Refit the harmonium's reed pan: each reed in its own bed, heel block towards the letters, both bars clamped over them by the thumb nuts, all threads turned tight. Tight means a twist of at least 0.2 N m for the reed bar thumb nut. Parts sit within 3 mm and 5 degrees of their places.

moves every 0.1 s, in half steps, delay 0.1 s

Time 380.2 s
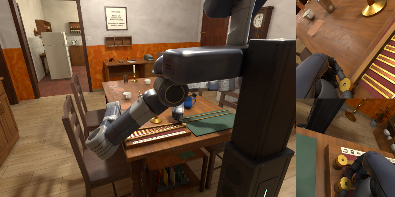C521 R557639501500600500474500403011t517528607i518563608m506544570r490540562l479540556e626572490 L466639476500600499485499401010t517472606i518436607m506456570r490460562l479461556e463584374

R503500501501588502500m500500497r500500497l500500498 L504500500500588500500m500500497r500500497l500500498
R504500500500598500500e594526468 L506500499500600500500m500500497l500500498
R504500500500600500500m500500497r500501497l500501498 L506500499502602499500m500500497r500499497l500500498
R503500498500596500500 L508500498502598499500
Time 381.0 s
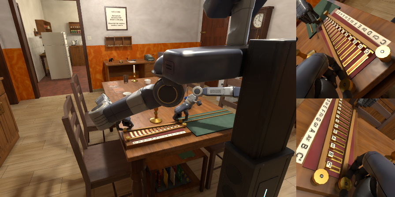C521 R558639502500600500400500508011t517528607i518563608m506544564r490541557l478541552e658582475 L467639476500600500400500497011t517471606i518436608m506455564r491459557l479459551e459573409

R502502495502580499500r500502499l500500499 L503500494498582501500e527476581
R502500495500582500500 L503500494499584503500r500498499l500499499
R501500497500562500500 L503500494499562503500
R499500498502528499500 L502500495498528501500
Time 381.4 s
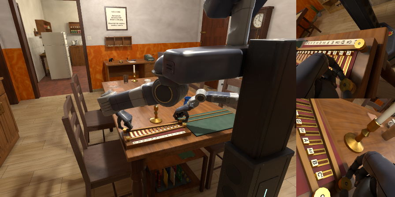C521 R559639502499600499423500563011t516528607i518563608m506545563r490543556l478542551e655595465 L467639476500600501416500555011t518472607i518436608m506455562r490457556l478458551e464568424

hold
hold
R501498497500500500500 L501498497500500500500
hold
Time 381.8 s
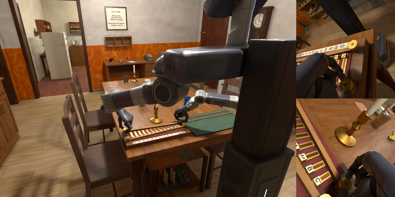C521 R559639502499600500427499569011t516528607i518563608m506545563r490543556l478542551e655596464 L468639476501600500420500561011t518472607i518436608m506455562r490457556l478458550e465568425

hold
hold
R501498497500500500500 L501498497500500500500
hold
hold
